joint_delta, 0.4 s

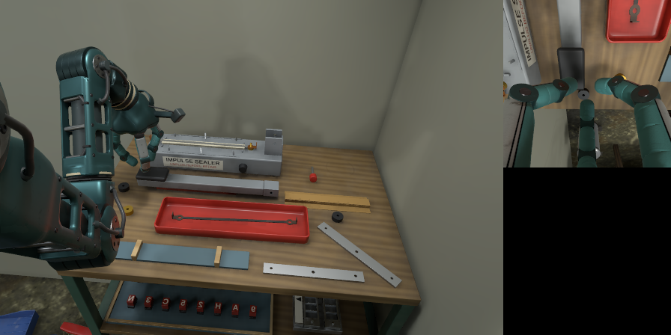R joints -8 23 113 -27 -102 -151, 511 13 100, 1 -1 -100, -83 56 -1, 24, tips 0 -22 152, 17 10 152, -17 10 152. Torso joints 652. Base. Camera -88 -205 574, 78 -3 -63, 0 -100 4

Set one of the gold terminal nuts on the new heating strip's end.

R472462551511492482503t500501500i502501500m498501501 B500500500
